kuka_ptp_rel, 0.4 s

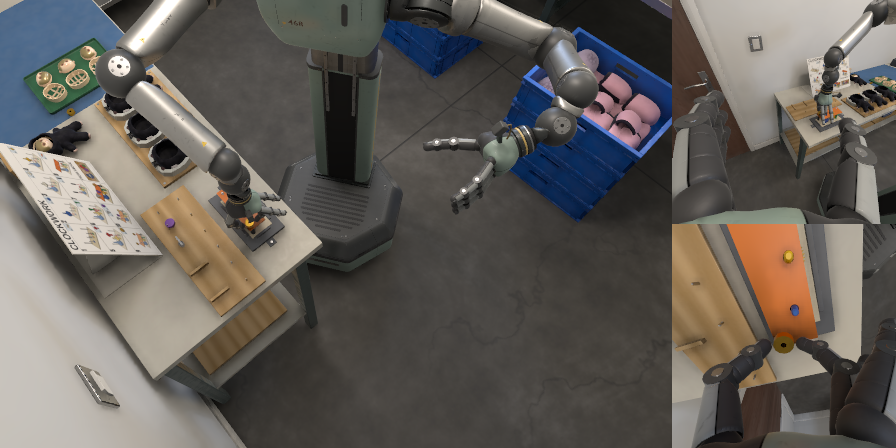R joints 85 26 -116 98 -63 -9 30, 478 -126 888, 1 -1 -100, -67 74 -1, 28, tips 0 -24 145, 23 100 131, 0 22 146, -23 95 136. L joints -30 59 57 121 -62 39 145, 438 344 1271, 52 -82 -25, -86 -51 -10, 126, tips 0 76 145, 23 -74 147, 0 -74 147, -23 -74 147. Torso joints 857. Base. Camera 1005 275 2175, -41 -12 -91, -25 97 -1

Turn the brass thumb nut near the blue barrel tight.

R: PTP_REL {A1 4.35, A2 -2.57, A3 -7.03, A4 0.20, A5 5.60, A6 3.67, A7 -43.59}
R: GRIP(27.0)
R: SET_middle({middle_x 0.0, middle_y -1.2, middle_z 0.0})
R: SET_ring({ring_x 0.0, ring_y 4.8, ring_z -3.6})
